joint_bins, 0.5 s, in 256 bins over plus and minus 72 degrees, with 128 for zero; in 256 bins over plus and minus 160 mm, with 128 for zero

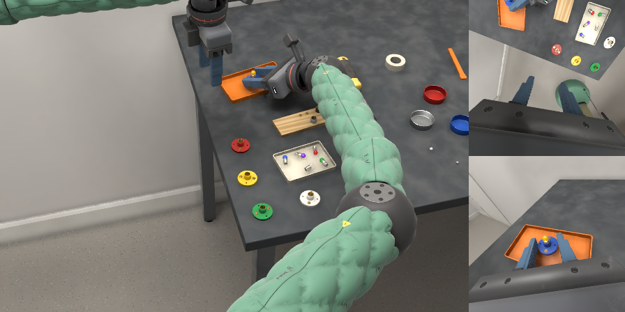R joints 82 18 -100 50 -22 45 -85, 1059 38 19, 15 88 -46, 98 -17 0, 38. L joints 93 27 -84 90 92 -97 -157, 839 28 207, 0 0 -100, -65 -76 0, 50. Torso joints 587. Camera -11 -457 1019, 61 31 -73, 45 -89 0

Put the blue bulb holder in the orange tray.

128 128 128 127 128 128 128 124 128 128 128 128 128 128 128 116 128
